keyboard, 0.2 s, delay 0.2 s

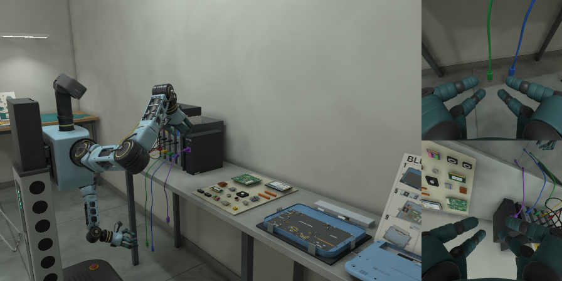R -123 310 1375, 28 85 45, -85 0 53, 36, tips 19 -26 111, 19 26 111, -19 18 131, -19 -18 131. L -408 932 1574, 85 37 37, 40 0 -92, 37, tips 19 27 111, 19 -26 111, -19 -19 131, -19 18 131. Base. Camera 1324, 0 24 97, 100 1 0

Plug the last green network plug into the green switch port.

R> w1 L> w1
